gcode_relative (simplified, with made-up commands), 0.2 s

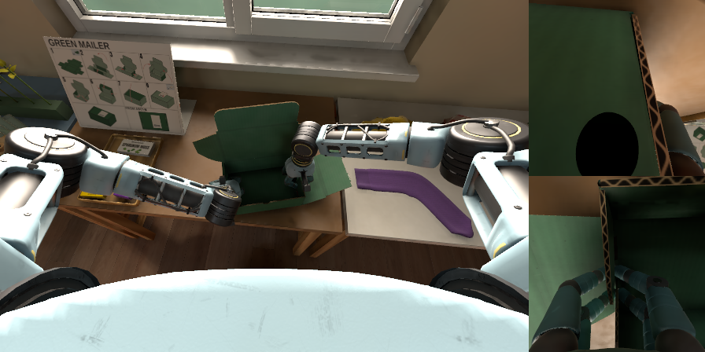R 439 -104 802, 0 0 -100, -13 99 0, 0, tips 18 -12 130, 19 3 129, -19 6 130, -19 -7 130. L 415 121 814, 62 13 -78, -21 98 0, 9, tips 18 13 128, 19 -13 127, -19 -10 129, -19 10 129. Base. Head 0 62. Camera 113 -1 1444, 47 0 -88, 0 -100 0

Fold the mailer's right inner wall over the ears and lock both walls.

T2 G91 G1 X-0.2 Y-0.1 Z-1.0 A0.0 B0.0 C0.0 S10.2
T2 M100 (index) 0.0 -1.3 0.8
T2 M100 (middle) 0.0 -1.3 0.2
